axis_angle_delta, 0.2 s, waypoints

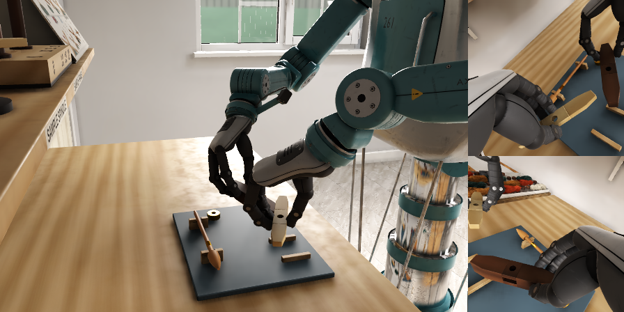R 436 36 87, -19 37 -91, 88 47 0, 20, tips 15 28 124, 25 63 126, 6 63 125. L 414 213 112, -10 -21 -97, -94 34 2, 15, tips 15 -32 124, 24 -61 126, 6 -62 125. Base. Camera 582 716 388, -18 -93 -33, -98 19 1

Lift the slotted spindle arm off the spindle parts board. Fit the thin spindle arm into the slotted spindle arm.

right position: -0.4 0.3 0.9; rotation: 0.00 0.00 1.00 7.5; gripper: 0.5; thumb: 0.2 2.0 -0.6; index: -0.2 -1.2 -0.4; middle: -0.1 -0.7 -0.2
left position: 1.7 -2.2 -0.9; rotation: -0.56 0.28 -0.78 9.0; gripper: 0.0; thumb: 0.2 -1.8 -0.7; index: -0.2 1.0 -0.3; middle: 0.0 0.9 -0.4
